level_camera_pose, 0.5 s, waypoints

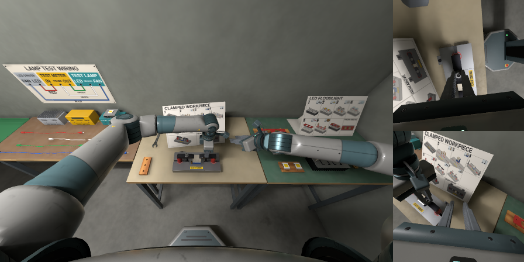R 209 566 444, -36 70 61, 86 0 50, 28. L 60 676 419, 0 100 1, -2 1 -100, 16. Base. Head 0 48. Camera 793, 0 75 67, 100 0 0
R552642361464570561586500550028 L515669355500600501498501400016 B500500500 E500500

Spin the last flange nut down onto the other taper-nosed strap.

R552641361 L515669355499600501404500472000
